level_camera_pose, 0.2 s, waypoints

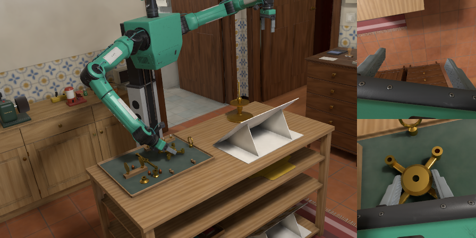R -129 866 1602, 58 70 40, 57 0 -82, 54. L 521 418 2247, 0 100 1, -28 -1 96, 110. Base. Camera 902, -4 40 92, 99 10 0
R468717650558570540557500418054 L630604812500600501472499596110 B500500500

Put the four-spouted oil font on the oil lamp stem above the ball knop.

R468712651558571540557500418044 L630604812500600500473500596110 B499500500
